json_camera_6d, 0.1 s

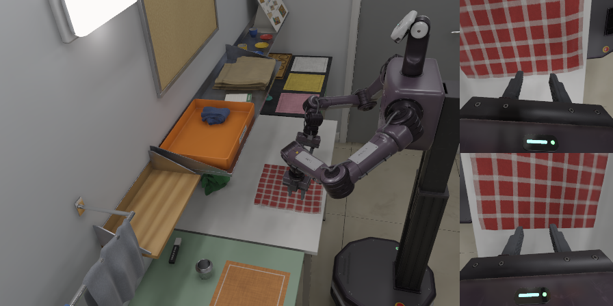R 360 20 2003, -16 86 49, -98 -20 4, 46. L 293 186 1794, 10 70 71, 89 25 -38, 46. Base. Camera 1324, -8 -80 -59
{"right": {"position": [0.360, 0.020, 2.003], "rotation": [-0.130, 0.470, -0.873, -0.979, -0.203, 0.037], "gripper": 0.046}, "left": {"position": [0.293, 0.186, 1.794], "rotation": [0.442, -0.667, 0.599, 0.891, 0.251, -0.378], "gripper": 0.046}, "base": [0.000, 0.000, 0.000]}

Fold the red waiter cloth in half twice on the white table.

{"right": {"position": [0.338, 0.034, 2.019], "rotation": [-0.198, 0.454, -0.869, -0.979, -0.140, 0.150], "gripper": 0.046}, "left": {"position": [0.273, 0.195, 1.814], "rotation": [0.331, -0.701, 0.631, 0.937, 0.165, -0.308], "gripper": 0.046}, "base": [0.000, 0.000, 0.000]}
